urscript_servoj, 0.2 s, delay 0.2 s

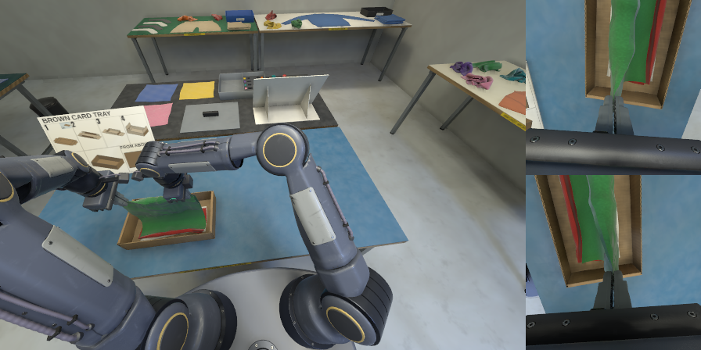R joints -36 64 31 68 -51 73 -13, 427 209 183, 17 0 -99, 99 0 17, 2. L joints -12 19 -47 102 3 45 -125, 426 418 182, 18 0 -98, -98 0 -18, 2. Torso joints 509. Base. Camera 48 -7 736, 62 -8 -78, -13 -99 0
servoj([-0.6324, 1.1154, 0.5472, 1.1950, -0.8820, 1.2772, -0.2236]) # right
rq_move(250) # right
servoj([-0.2164, 0.3295, -0.8286, 1.7888, 0.0561, 0.7804, -2.1771]) # left
rq_move(250) # left
set_torso([0.509])
set_base([0.000, 0.000, 0.0000])

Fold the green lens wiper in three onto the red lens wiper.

servoj([-0.6144, 1.1681, 0.5311, 1.1432, -0.9066, 1.2589, -0.2593]) # right
rq_move(255) # right
servoj([-0.1499, 0.4210, -0.7743, 1.7383, 0.1234, 0.7502, -2.2055]) # left
rq_move(243) # left
